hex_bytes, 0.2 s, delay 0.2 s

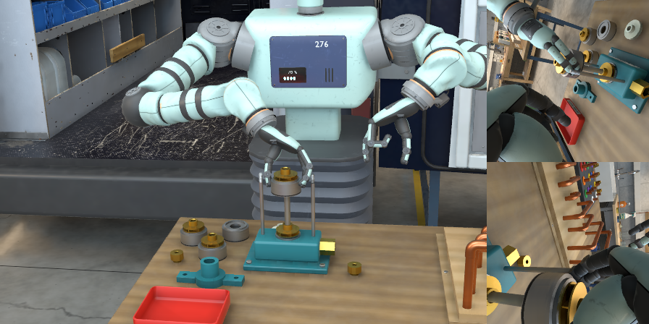R 64 502 1342, -9 84 -53, 98 -2 -20, 53, tips 13 6 104, 17 72 105, 4 70 105. L 247 436 1274, -12 91 -41, 96 0 -27, 37, tips 13 -5 105, 13 -73 105, 5 -37 62. Base. Camera 673, -1 32 95, 100 4 0

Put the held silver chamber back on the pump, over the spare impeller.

8147F582F8008008008808008008008008008008008008008027FB7FD80080080088C800800800800800800800800800800800800
